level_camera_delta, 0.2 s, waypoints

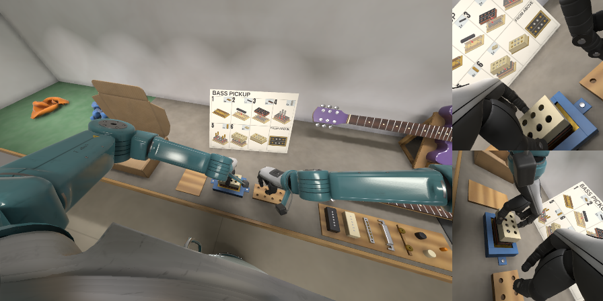R 144 522 252, 0 100 0, -49 0 87, 7, tips 15 31 124, 15 63 125, 7 43 74. L 17 566 322, -2 100 -8, -27 -8 -96, 30, tips 15 -15 124, 14 -76 125, 6 -45 62. Base. Head 16 50. Camera 1455, 0 77 64, 100 0 0

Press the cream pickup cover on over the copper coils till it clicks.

R500500500500500500499t500500500i500500500m500500500 L502505501499501500485t500478496i503521495m500500500 E499500
